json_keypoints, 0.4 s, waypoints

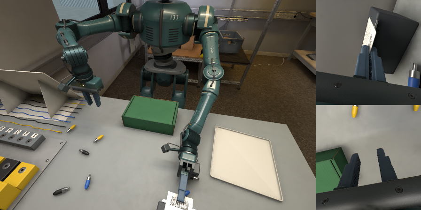R 532 -216 160, 1 1 -100, -5 -100 -1, 30. L 793 186 76, 99 -9 -8, -8 -1 -100, 2. Base. Camera 940 145 581, -72 -15 -68, -20 98 0
{"right": {"points": [530.8, -217.2, 279.8, 533.0, -191.1, 160.1, 530.7, -241.2, 159.6]}, "left": {"points": [673.5, 196.7, 85.9, 791.8, 186.4, 65.5, 793.6, 186.6, 87.1]}, "base": [0.0, 0.0, 0.000]}

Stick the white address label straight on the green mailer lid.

{"right": {"points": [531.4, -217.1, 279.3, 533.5, -191.0, 159.6, 531.3, -241.1, 159.1]}, "left": {"points": [673.1, 197.5, 82.8, 791.4, 187.2, 62.3, 793.1, 187.4, 82.3]}}
